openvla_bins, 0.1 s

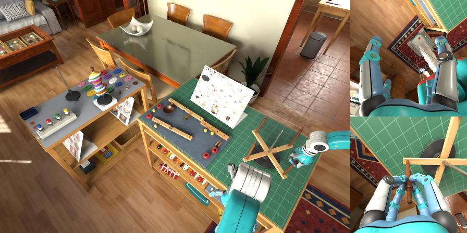R 621 239 1009, 1 62 78, 46 -70 55, 8, tips 0 -11 122, 12 0 123, 0 11 123, -10 0 123. L 171 285 595, 2 65 76, 67 -57 47, 126, tips 0 73 123, 73 0 123, 0 -73 123, -73 0 123. Base. Camera 1133, -2 -65 -76

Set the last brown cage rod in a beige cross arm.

128 128 128 128 128 128 0 128 127 128 130 128 129 128 129 129 127 128 129 128 128 128 128 128 128 255 128 128 128 128 128 128 128 128 128 128 128 128 128 128 128
